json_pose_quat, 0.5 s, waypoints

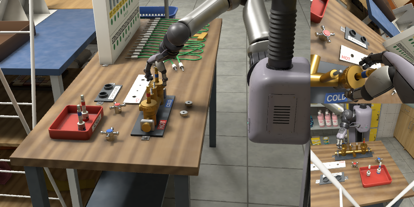R 423 -221 894, -1 0 -100, 80 -60 -1, 58, tips 13 4 104, 20 75 105, 6 74 105, -9 34 55. Base. Camera 168 1147 1495, 17 -88 -44, -99 -16 -6
{"arm": {"position": [0.423, -0.221, 0.894], "rotation": [0.002, -0.894, -0.448, 0.004], "gripper": 0.058, "thumb": [0.013, 0.004, 0.104], "index": [0.020, 0.075, 0.105], "middle": [0.006, 0.074, 0.105], "ring": [-0.009, 0.034, 0.055]}, "base": [0.000, 0.000, 0.000]}

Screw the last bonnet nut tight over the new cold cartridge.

{"arm": {"position": [0.423, -0.221, 0.886], "rotation": [0.001, -0.485, -0.875, 0.003], "thumb": [0.013, 0.005, 0.104]}}
